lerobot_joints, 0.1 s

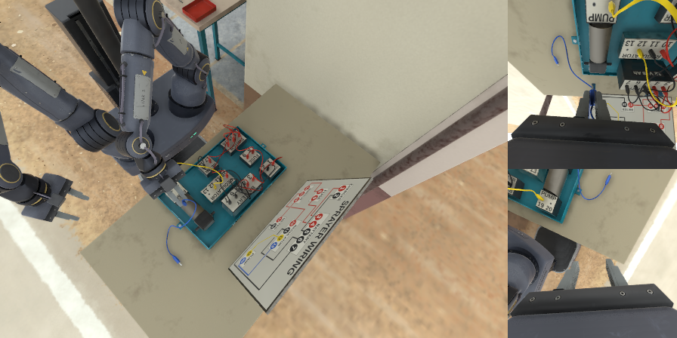R joints 20 -24 -14 120 -12 67 -63, 236 -383 218, 18 11 -98, 51 -86 -1, 50. L joints -76 46 -24 92 -33 43 74, 421 -166 194, 59 -3 -81, 6 100 0, 10. Torso joints 470. Base. Camera 689 -186 946, -22 31 -93, 73 68 5
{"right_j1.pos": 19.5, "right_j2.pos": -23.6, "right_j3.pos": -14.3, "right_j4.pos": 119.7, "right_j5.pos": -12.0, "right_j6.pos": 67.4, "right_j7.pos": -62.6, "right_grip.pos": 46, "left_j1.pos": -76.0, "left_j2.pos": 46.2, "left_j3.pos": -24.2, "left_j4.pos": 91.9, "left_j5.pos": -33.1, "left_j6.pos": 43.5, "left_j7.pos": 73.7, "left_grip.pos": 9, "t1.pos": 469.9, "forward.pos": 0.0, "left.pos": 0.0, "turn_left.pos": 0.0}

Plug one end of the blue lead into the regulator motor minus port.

{"right_j1.pos": 19.5, "right_j2.pos": -23.6, "right_j3.pos": -14.3, "right_j4.pos": 119.7, "right_j5.pos": -12.0, "right_j6.pos": 67.3, "right_j7.pos": -62.6, "right_grip.pos": 46, "left_j1.pos": -77.3, "left_j2.pos": 47.9, "left_j3.pos": -28.0, "left_j4.pos": 97.0, "left_j5.pos": -32.0, "left_j6.pos": 42.7, "left_j7.pos": 82.4, "left_grip.pos": 0, "t1.pos": 469.9, "forward.pos": 0.0, "left.pos": 0.0, "turn_left.pos": 0.0}
